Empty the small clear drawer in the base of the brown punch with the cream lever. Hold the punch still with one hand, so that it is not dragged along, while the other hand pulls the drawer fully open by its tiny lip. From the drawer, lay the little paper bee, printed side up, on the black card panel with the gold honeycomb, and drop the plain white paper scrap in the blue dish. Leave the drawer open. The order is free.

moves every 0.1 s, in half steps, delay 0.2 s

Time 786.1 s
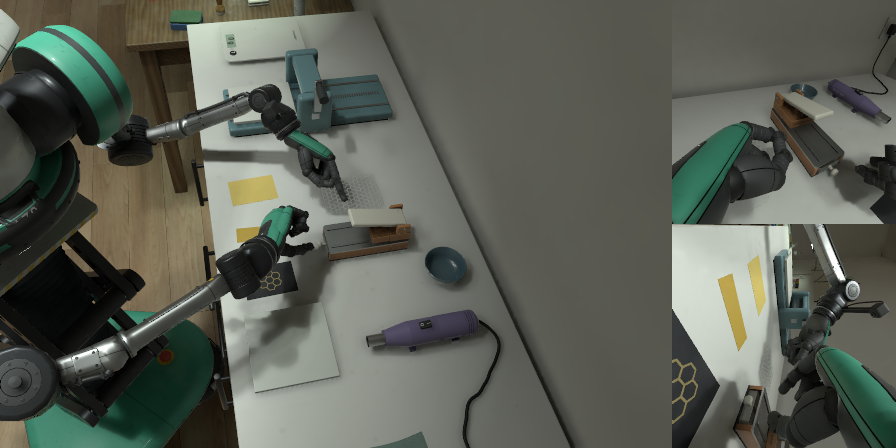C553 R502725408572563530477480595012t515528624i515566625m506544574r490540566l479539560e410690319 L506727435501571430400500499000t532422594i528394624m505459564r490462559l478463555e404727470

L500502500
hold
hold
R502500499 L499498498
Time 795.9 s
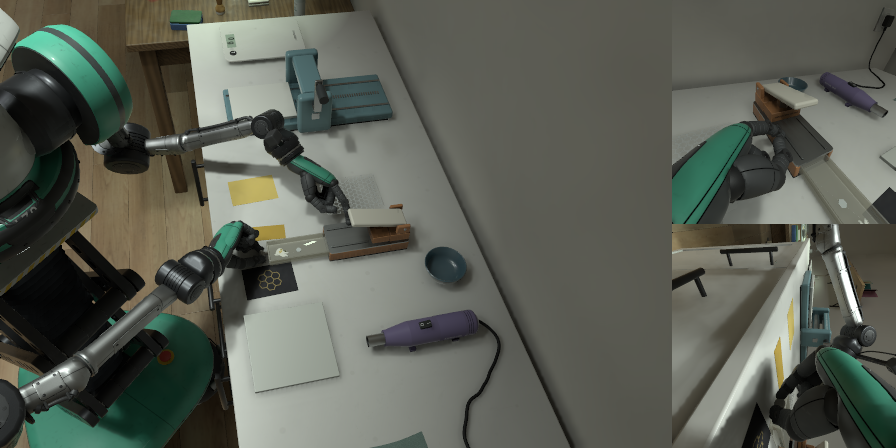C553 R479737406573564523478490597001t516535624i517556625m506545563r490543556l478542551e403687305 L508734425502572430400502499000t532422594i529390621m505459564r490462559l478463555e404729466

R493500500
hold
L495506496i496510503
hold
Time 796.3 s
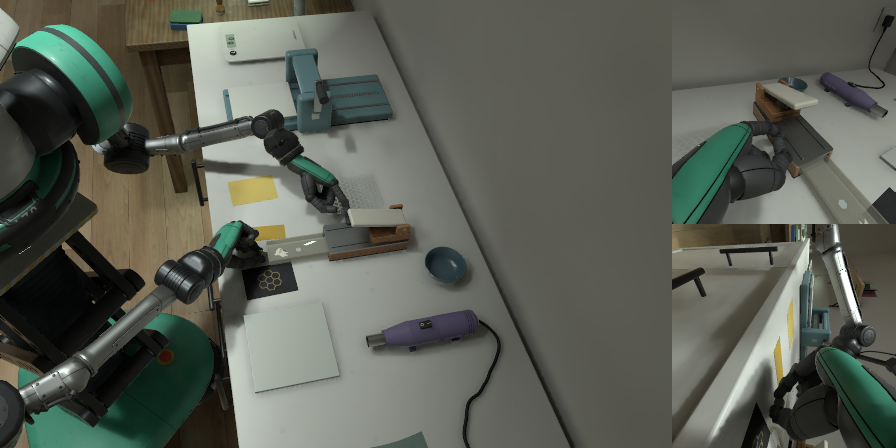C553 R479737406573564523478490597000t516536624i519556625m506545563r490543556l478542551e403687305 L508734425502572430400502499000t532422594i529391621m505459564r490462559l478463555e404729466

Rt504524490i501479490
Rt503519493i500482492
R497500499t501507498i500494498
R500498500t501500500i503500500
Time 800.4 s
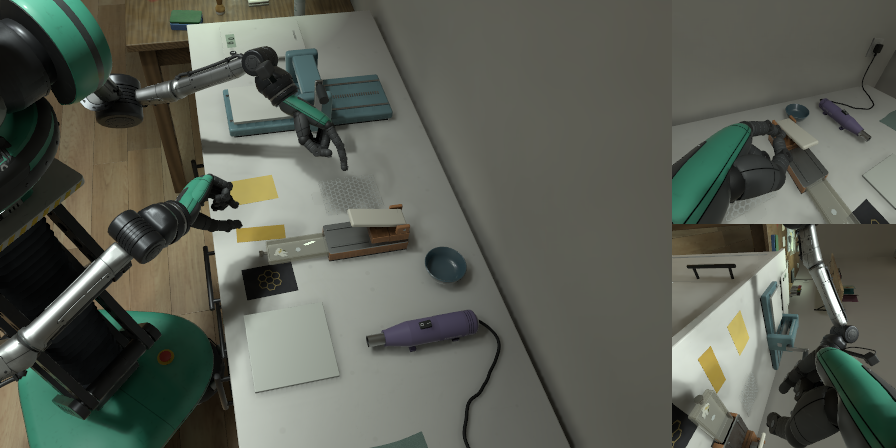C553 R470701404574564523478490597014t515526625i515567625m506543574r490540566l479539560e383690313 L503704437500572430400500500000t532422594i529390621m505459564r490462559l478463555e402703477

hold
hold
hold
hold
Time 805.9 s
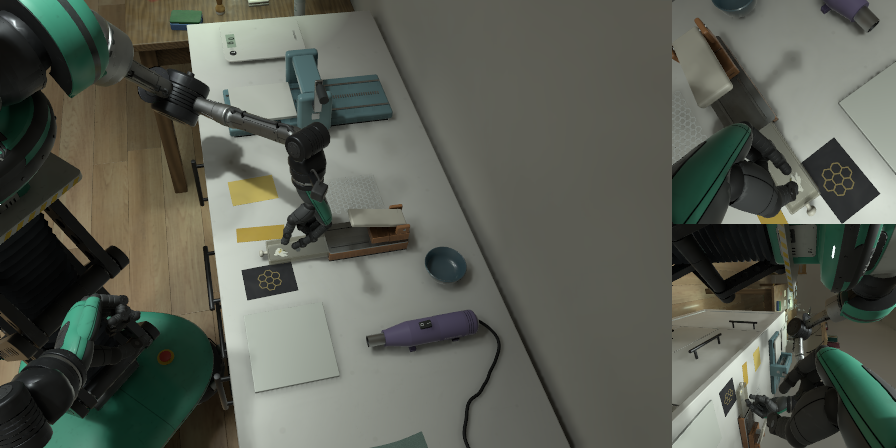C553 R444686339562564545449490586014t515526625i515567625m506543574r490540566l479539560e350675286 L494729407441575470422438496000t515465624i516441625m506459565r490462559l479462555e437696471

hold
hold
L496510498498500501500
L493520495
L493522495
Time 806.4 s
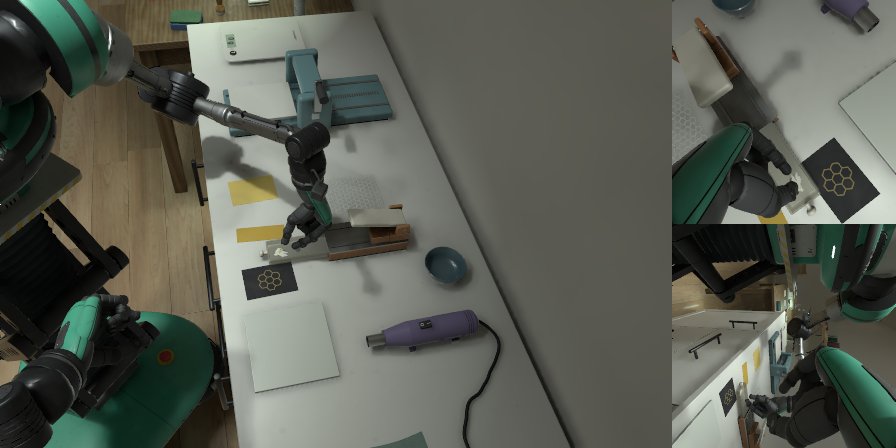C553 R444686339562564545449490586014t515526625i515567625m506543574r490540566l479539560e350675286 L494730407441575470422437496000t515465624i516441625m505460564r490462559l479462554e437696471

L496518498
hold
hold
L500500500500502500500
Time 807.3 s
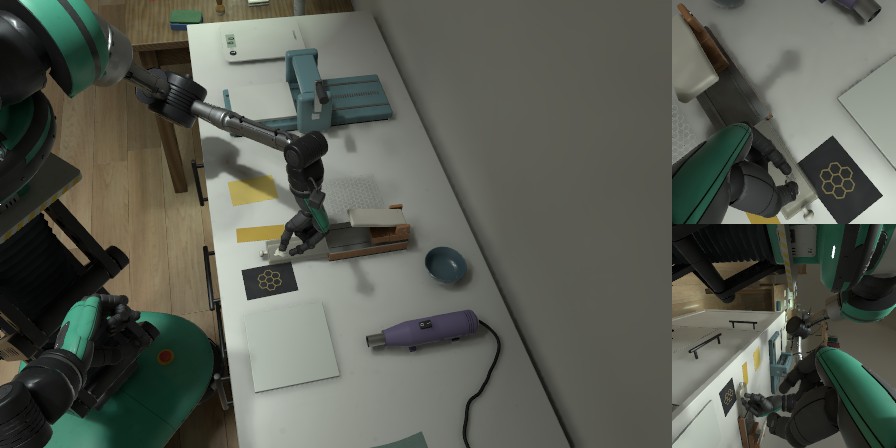C553 R444686339562564545449490586014t515526625i515567625m506543574r490540566l479539560e350675286 L493734406441575470422437496000t515465624i516441625m505460564r490462559l479462554e436697470

hold
hold
hold
L500502500
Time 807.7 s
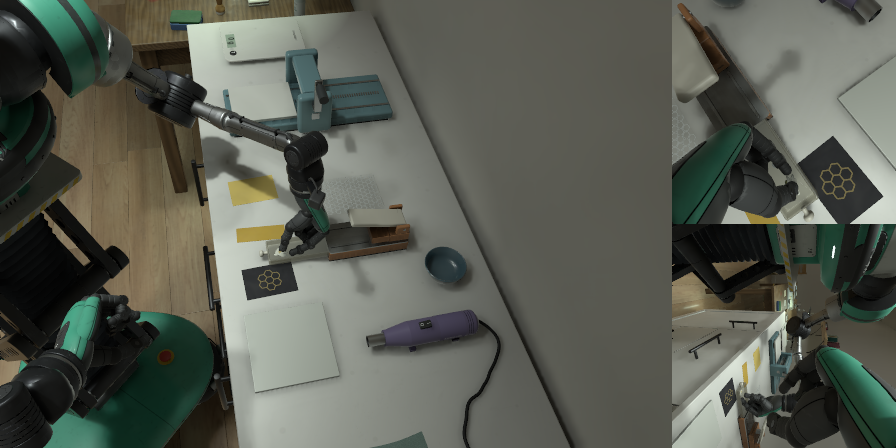C553 R444686339562564545449490586014t515526625i515567625m506543574r490540566l479539560e350675286 L493734406441575470422437496000t515465624i516441625m505460564r490462559l479462554e436697470

hold
hold
hold
L497500502
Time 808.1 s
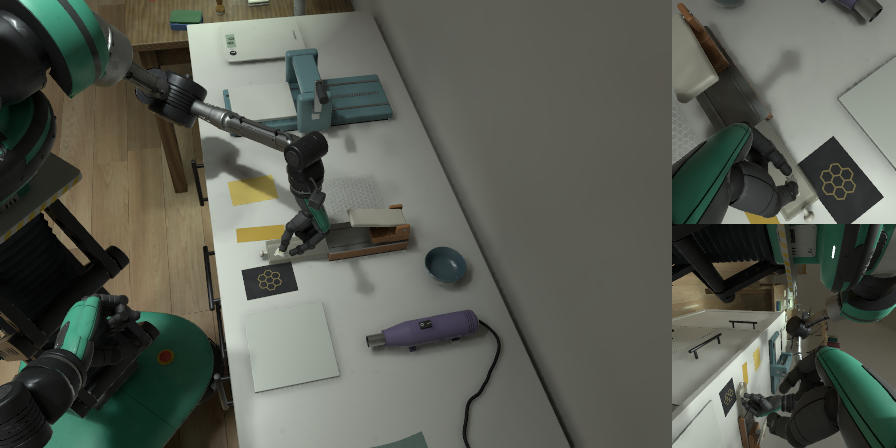C553 R444686339562564545449490586014t515526625i515567625m506543574r490540566l479539560e350675286 L493734406441575470422437496000t515465624i516442625m505460564r490462559l479462554e436697470

L493500504
L489500504
L489500504
L489500504
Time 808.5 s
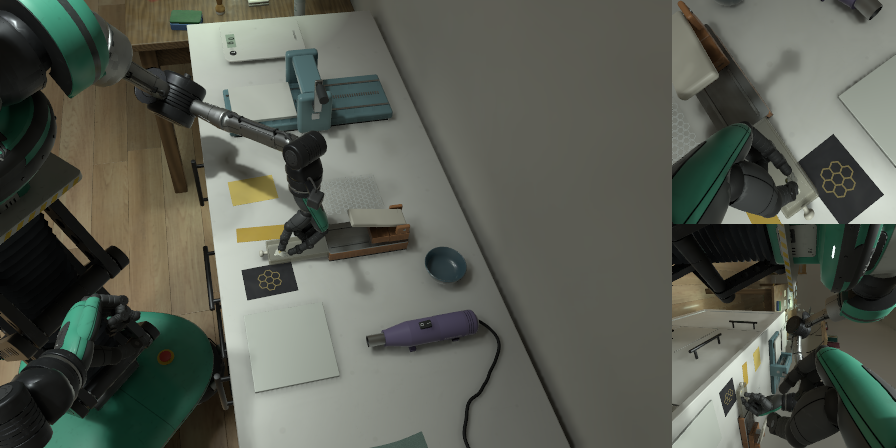C553 R444686339562564545449490586014t515526625i515567625m506543574r490540566l479539560e350675286 L492734407441575470422437496000t515465624i516442625m505460564r490462559l479462554e434697471

L490500503
L490500503
L490502503
L490502503
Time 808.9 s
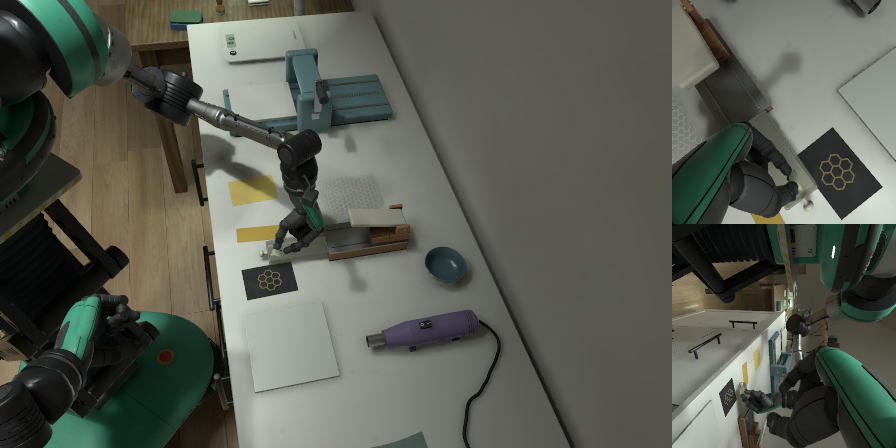C553 R444686339562564545449490586014t515526625i515567625m506543574r490540566l479539560e350675286 L490734408441575470422437496000t515465624i516442625m505460564r490462559l479462554e433697472

L492500502
hold
hold
hold
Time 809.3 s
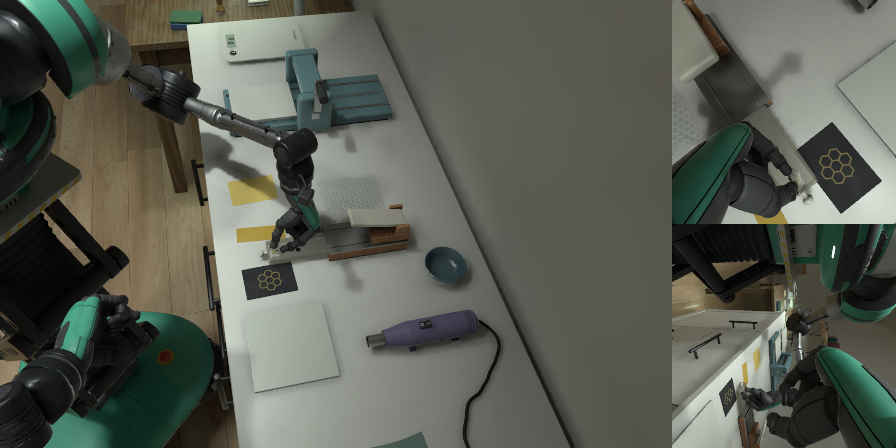C553 R444686339562564545449490586014t515526625i515567625m506543574r490540566l479539560e350675286 L489734408441575470422437496000t515465624i516442625m505460564r490462559l479462554e432697473

L497500499
L496500500
hold
hold
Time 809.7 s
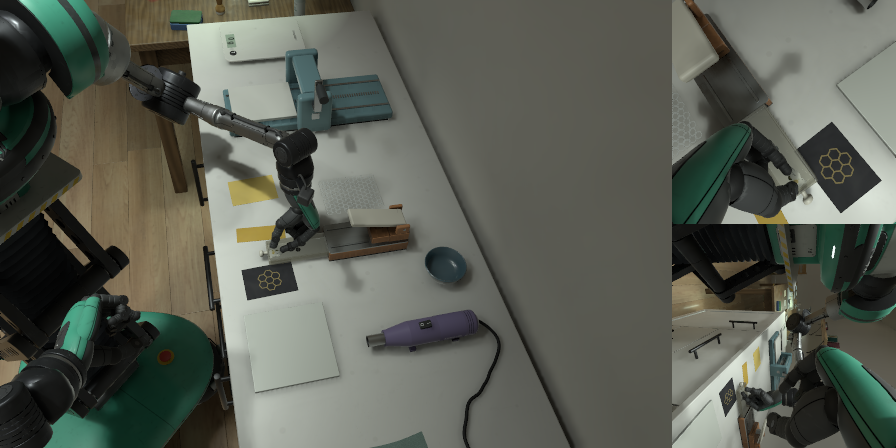C553 R444686339562564545449490586014t515526625i515567625m506543574r490540566l479539560e350675286 L488734408441575470422437496000t515465624i516441625m505460564r490462559l479462554e432697473

hold
L500504500497502515500
L504504500495506526500
L504502500494508529500
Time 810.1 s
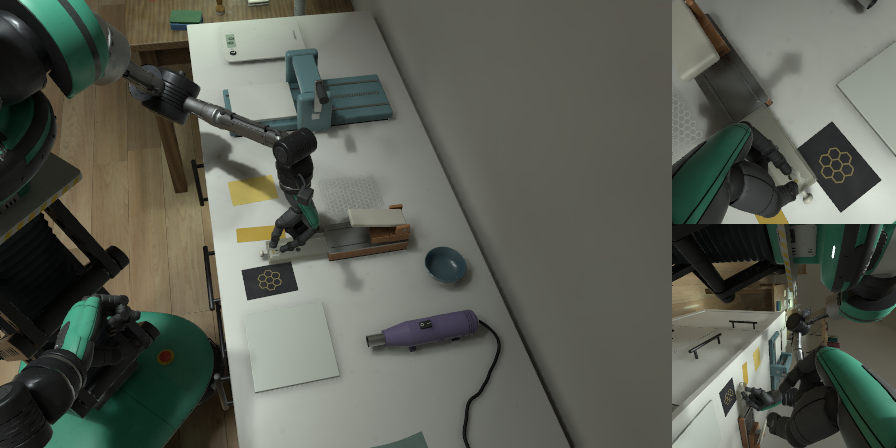C553 R444686339562564545449490586014t515526625i515567625m506543574r490540566l479539560e350675286 L488734408438573470425434497000t515465624i516441625m505460564r490462559l479462554e433697473

L503500501495506524500
L500498500496502514500
hold
L497496499e505492509
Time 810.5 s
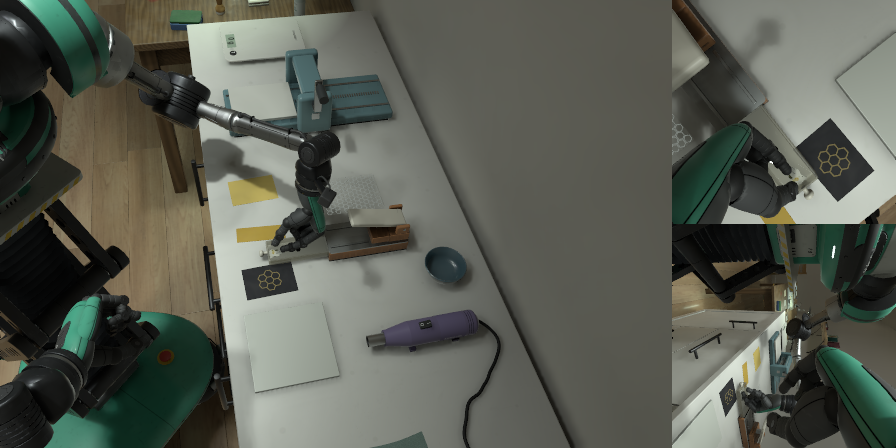C553 R445687339562564545449490586014t515526625i515567625m506543574r490540566l479539560e350675286 L489734409426560470436423502000t515465624i516441625m505460564r490462559l479462554e438696469

L497496499e507490512
Le505494509
hold
hold
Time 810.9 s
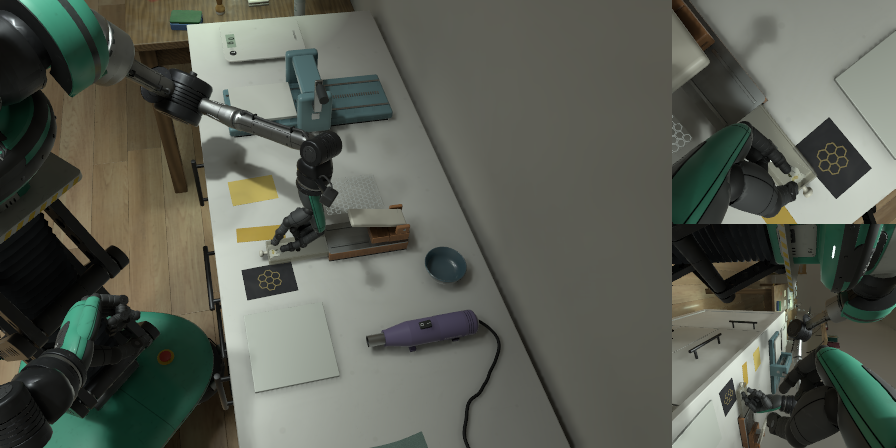C553 R444687339562564545449490586014t515526625i515567625m506543574r490540566l479539560e350675286 L489733409426560470436423503001t515465624i515439626m505460564r490462559l479462554e439695470

hold
hold
L496494498
L495490496
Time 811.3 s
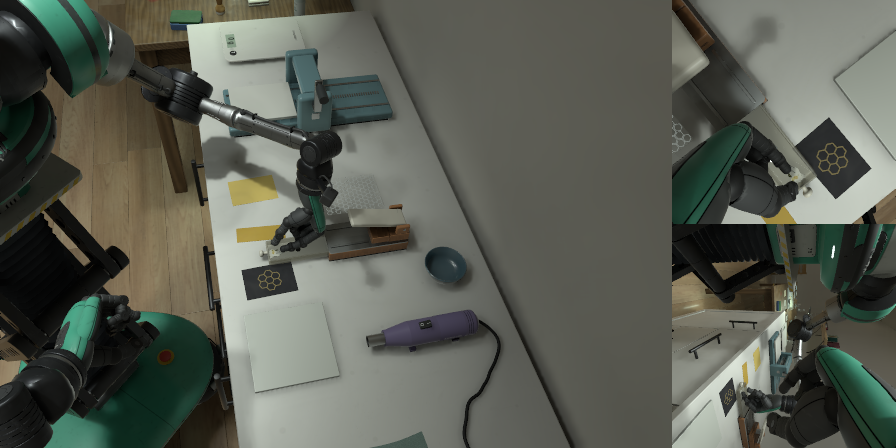C553 R444686339562564545449490586014t515526625i515567625m506543574r490540566l479539560e350675286 L489733409426560470436423503001t515465624i515439626m505460564r490462559l479462554e439695470

L495490496
L494490497e504490511
L491490496e506486518
L492492498e505488516
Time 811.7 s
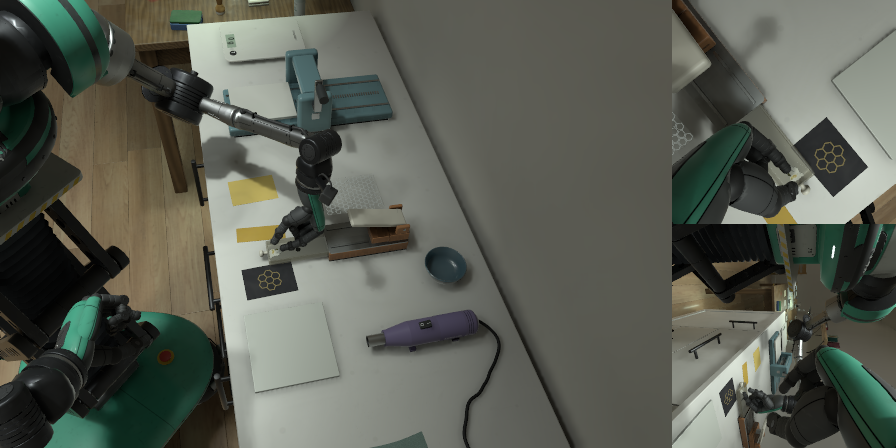C553 R444686339562564545449490586014t515526625i515567625m506543574r490540566l479539560e350675286 L488731408426560470436423503001t515465624i515439626m505460564r490462559l479462554e439694471

hold
hold
hold
L497498499
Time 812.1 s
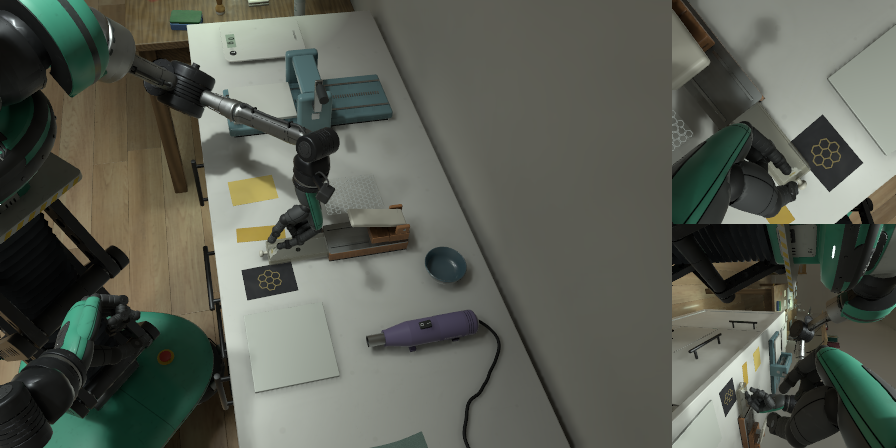C553 R444686339562564545449490586014t515526625i515567625m506543574r490540566l479539560e350675286 L488730408426560470436423503000t515465624i516441625m505460564r490462559l479462554e440692473

L495498499
hold
hold
hold
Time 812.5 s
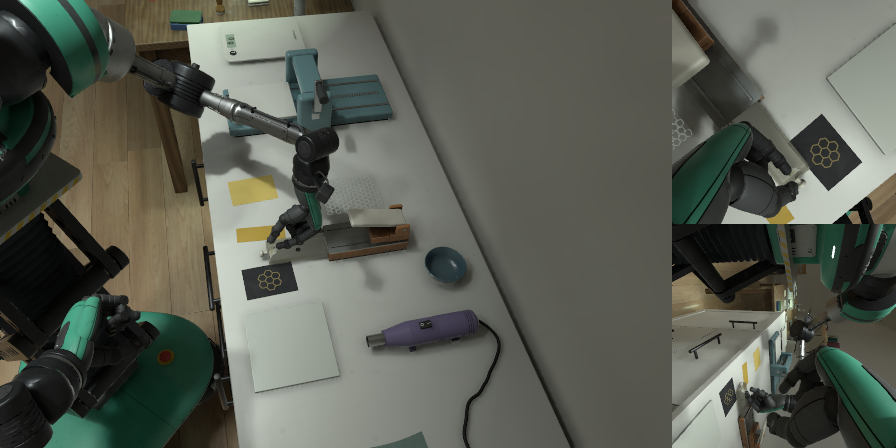C553 R444686339562564545449490586014t515526625i515567625m506543574r490540566l479539560e350675286 L487730408426560470436423503000t515465624i516442625m505460564r490462559l479462554e440692473

L495500499
L495498499
hold
L497500499
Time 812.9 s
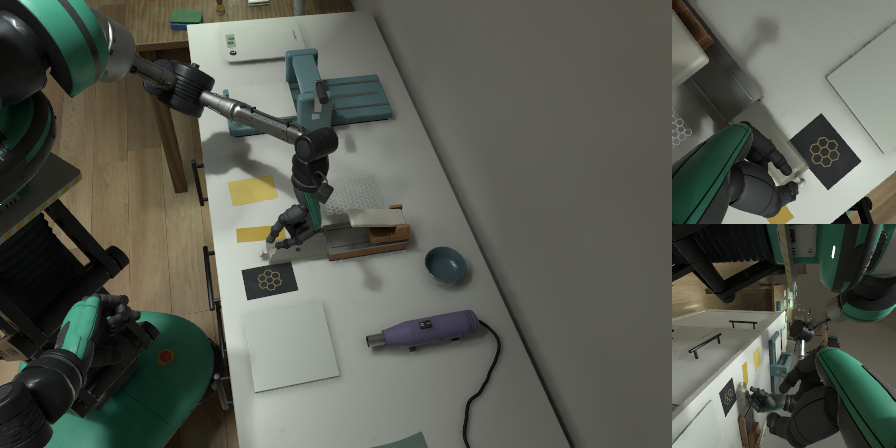C553 R444686339562564545449490586014t515526625i515567625m506543574r490540566l479539560e350675286 L487729408426560470436423503000t515465624i516442625m505460564r490462559l479462554e439692474

hold
hold
hold
L495498499502498492500
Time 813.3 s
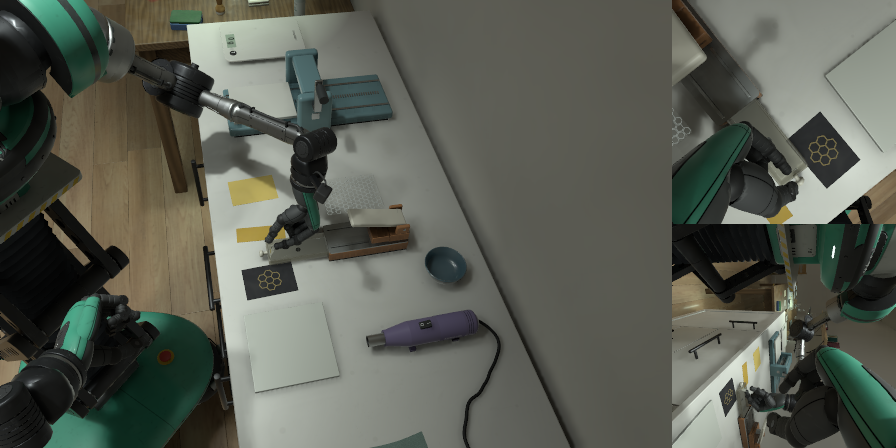C553 R444686339562564545449490586014t515526625i515567625m506543574r490540566l479539560e350675286 L486730407426560470437423503000t515465624i516441625m505460564r490462559l479462554e439693474

L491500496505496481500
L488502495510494473500
L488504495512494470500
L493506495513494467500
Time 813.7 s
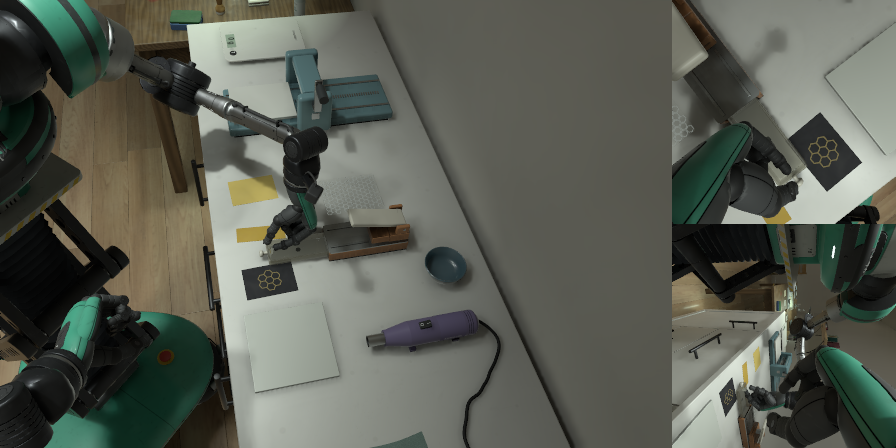C553 R444686339562564545449490586014t515526625i515567625m506543574r490540566l479539560e350675286 L485730407434569471428431498000t515465624i516441625m505460564r490462559l479462554e436693477

L495508496513494467500
L498508497513496467500
L499506498511496471500
L499502498506496483500
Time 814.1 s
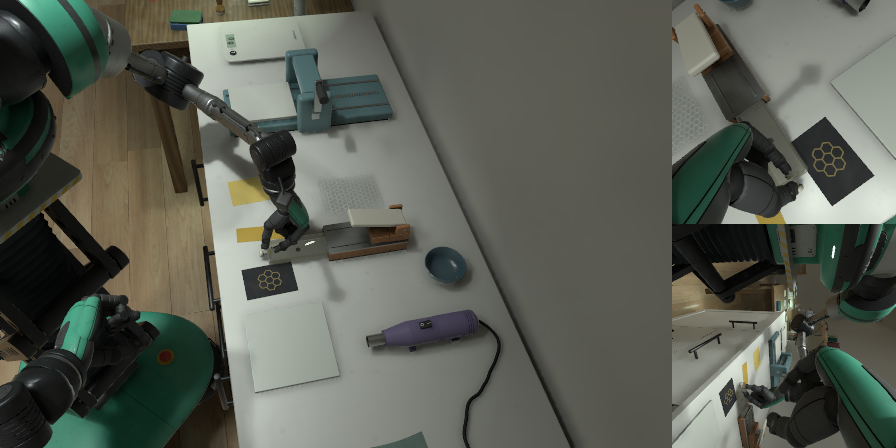C553 R444686339562564545449490586014t515526625i515567625m506543574r490540566l479539560e350675286 L485733406454586476414451488000t515465624i516441625m505460564r490462559l479462554e432692481

hold
hold
hold
Lt500496500i501505500m501496510r500497507l500498505
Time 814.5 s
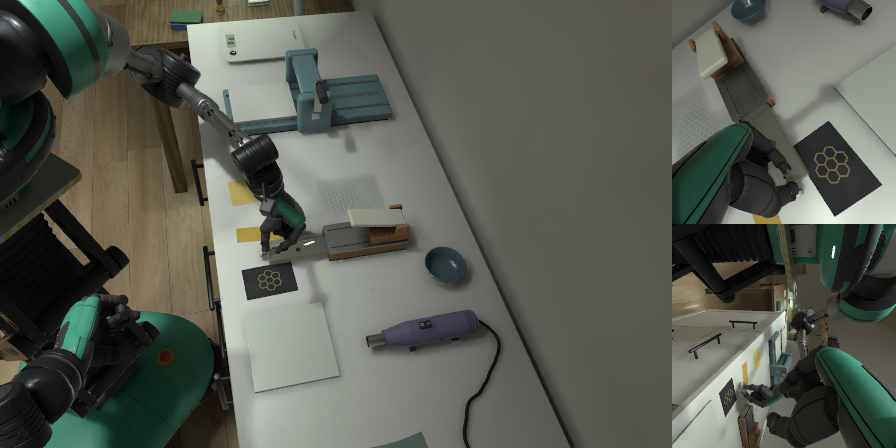C553 R444686339562564545449490586014t515526625i515567625m506543574r490540566l479539560e350675286 L485733406461589478411458486000t515465624i516441625m505460564r490462559l479462554e431692481

L500500500
Lt500496500
Lt499496500i500505500m500499503
Li500504500
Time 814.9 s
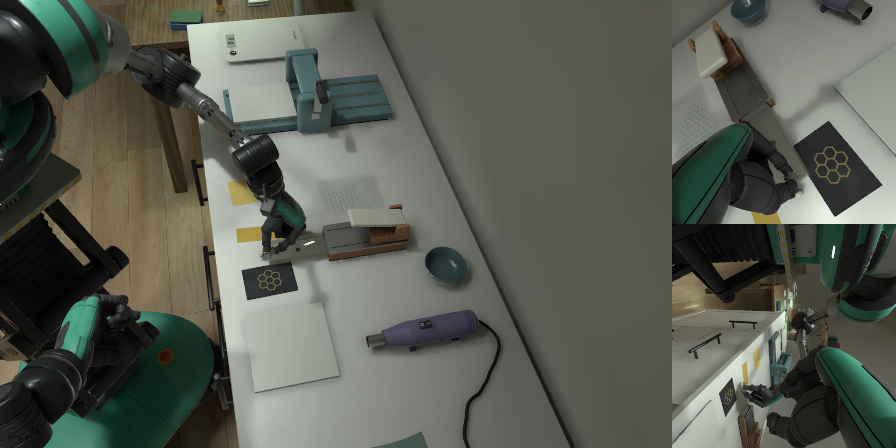C553 R444686339562564545449490586014t515526625i515567625m506543574r490540566l479539560e350675286 L485733406461589478411458486000t515462624i517445626m506456573r490460566l478461559e431692481

Lt500496500
Lt501498499i501504498
Lt501497499i501505499m500500498r500500498l501500499
Lt500496498i501506498m500500497r500500497l501500498
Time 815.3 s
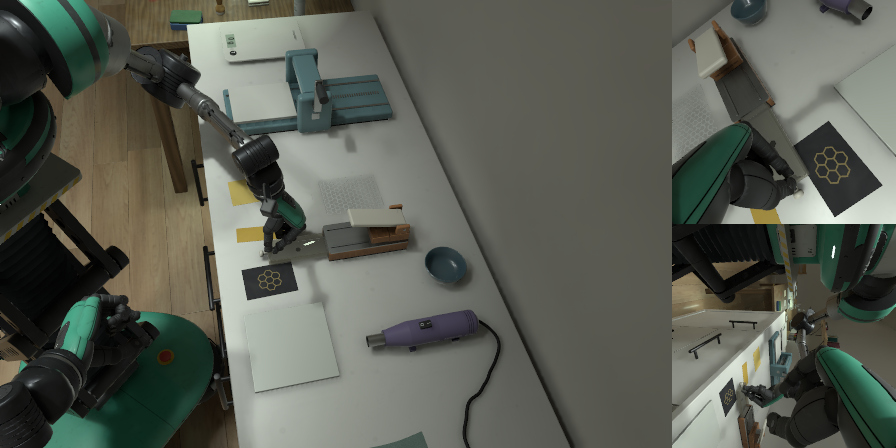C553 R444686339562564545449490586014t515526625i515567625m506543574r490540566l479539560e350675286 L485733406461589478411458486000t515460625i516447626m506456574r490459566l478460559e431692481

Lt500495499m500500497
Lm500500497r500500497l500500498
L500498500
L501492502
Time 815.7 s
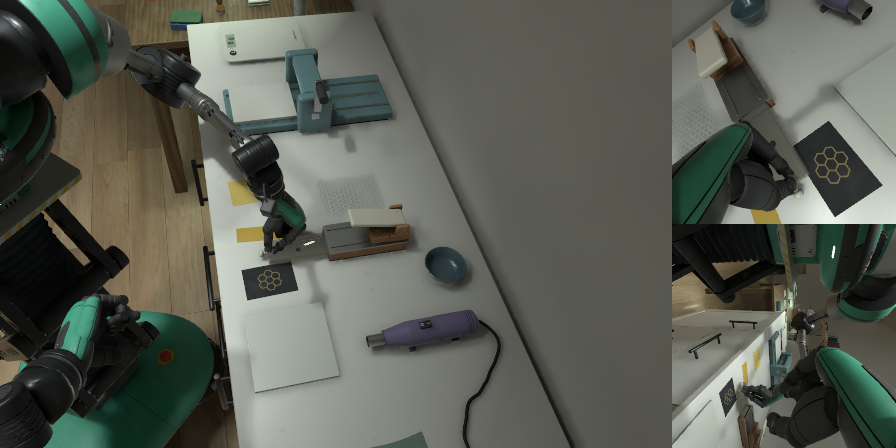C553 R444686339562564545449490586014t515526625i515567625m506543574r490540566l479539560e350675286 L485733406461589478411458486000t515460624i517448626m506456571r490459563l479460557e431692481

L503486501
L503480498
L502476492500502500500
L499474487500506500500
